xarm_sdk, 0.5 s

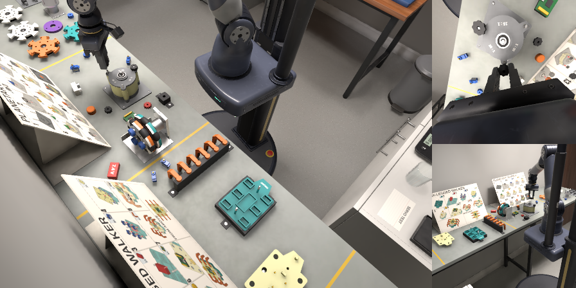R 463 -162 989, 0 0 -100, 60 80 0, 22. Base. Camera 627 627 1669, -35 -41 -84, -81 58 6
arm.set_servo_cartesian([463.4, -161.8, 988.9, 180.0, 0.0, 143.2])
arm.set_gripper_position(167)
base.move(0.0, 0.0, 0.0)

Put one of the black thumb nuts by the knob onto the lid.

arm.set_servo_cartesian([463.7, -161.5, 969.7, 180.0, -0.1, 143.2])
arm.set_gripper_position(0)
